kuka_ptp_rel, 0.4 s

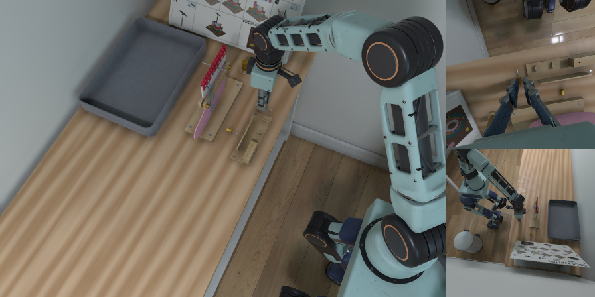R joints 43 35 14 97 -11 49 -30, 465 -280 819, 0 0 -100, -8 100 0, 15. Torso joints 255. Base. Camera 262 346 1825, 22 -39 -89, -90 -44 -3

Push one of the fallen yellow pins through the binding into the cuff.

PTP_REL {A1 0.61, A2 1.30, A3 0.55, A4 0.13, A5 -0.98, A6 -1.17, A7 1.28}
